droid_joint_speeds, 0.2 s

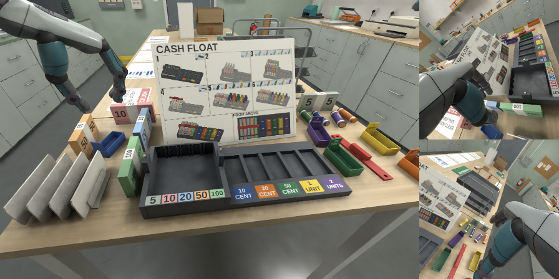R joints 47 110 22 107 105 -78 24, 594 -490 359, 0 0 -100, 100 0 0, 119, tips 21 -14 152, 30 130 154, 6 130 155. L joints 123 60 -58 119 100 -77 4, 639 171 203, 4 -3 -100, -55 84 -4, 42, tips 21 -25 153, 30 -88 155, 6 -87 155. Torso joints 269. Base. Head -7 39. Camera 266 -10 370, 78 -9 -62, -12 -99 0

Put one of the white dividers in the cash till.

[0.01, 0.00, 0.00, 0.00, 0.00, -0.01, 0.00, 0.00, 0.000, 0.000, 0.000, 0.000, 0.000, 0.000, 0.000, 0.000, 0.000, -0.43, 0.37, 0.16, 0.25, 0.50, 0.18, -0.98, 0.80, 0.000, -0.033, 0.000, 0.000, 0.035, 0.000, 0.000, 0.031, 0.000, -0.001, 0.000, 0.000, 0.00, 0.00, 0.00]
